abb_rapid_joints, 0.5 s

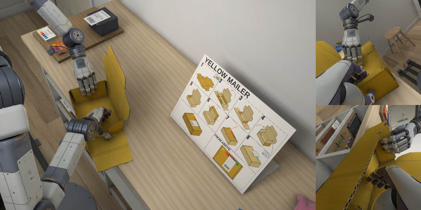R joints -17 27 -35 115 8 -37 -42, 356 -85 884, 52 -13 -84, 28 96 2, 78, tips 15 0 124, 21 93 125, 4 94 125, -13 93 122, -27 92 108. L joints 72 42 -127 90 -20 33 59, 376 122 902, -7 -24 -97, 26 93 -25, 15, tips 16 -41 120, 22 -70 125, 4 -71 124, -13 -70 122, -27 -71 109. Torso joints 899. Base. Camera 72 -798 1907, 38 51 -77, 80 -60 0
T_ROB_R: MoveAbsJ [-17.1,26.8,-34.8,114.9,8.1,-36.6,-42.4], vmax, fine, tool0;
T_ROB_R: g_MoveTo 78.4;
T_ROB_R: Set_thumb [15.0,-0.1,124.4];
T_ROB_R: Set_index [21.2,93.1,125.3];
T_ROB_R: Set_middle [4.0,93.6,125.2];
T_ROB_R: Set_ring [-12.6,93.3,121.8];
T_ROB_R: Set_little [-26.5,91.5,108.3];
T_ROB_L: MoveAbsJ [71.9,41.7,-127.4,90.0,-19.9,32.8,59.0], vmax, fine, tool0;
T_ROB_L: g_MoveTo 14.9;
T_ROB_L: Set_thumb [16.4,-40.6,120.3];
T_ROB_L: Set_index [21.7,-70.2,124.9];
T_ROB_L: Set_middle [4.1,-70.9,124.1];
T_ROB_L: Set_ring [-12.7,-70.1,121.6];
T_ROB_L: Set_little [-27.5,-71.0,109.4];
Set_torso [899.2];
Set_base [0.0,0.0,0.0];

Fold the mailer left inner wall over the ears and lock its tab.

T_ROB_R: MoveAbsJ [-13.3,36.1,-38.2,119.3,18.1,-36.7,-44.3], vmax, fine, tool0;
T_ROB_R: g_MoveTo 78.7;
T_ROB_R: Set_thumb [14.9,0.0,124.3];
T_ROB_R: Set_index [21.1,93.3,125.7];
T_ROB_R: Set_middle [3.9,93.7,125.2];
T_ROB_R: Set_ring [-12.5,93.5,121.8];
T_ROB_R: Set_little [-27.4,95.2,106.6];
T_ROB_L: MoveAbsJ [71.2,41.6,-127.1,89.8,-19.7,32.7,58.6], vmax, fine, tool0;
T_ROB_L: g_MoveTo 0.3;
T_ROB_L: Set_thumb [19.4,-63.6,108.3];
T_ROB_L: Set_index [20.7,-49.3,118.0];
T_ROB_L: Set_middle [4.2,-63.5,121.5];
T_ROB_L: Set_ring [-12.1,-64.2,120.0];
T_ROB_L: Set_little [-27.5,-70.8,109.4];
Set_base [0.0,0.1,0.0];
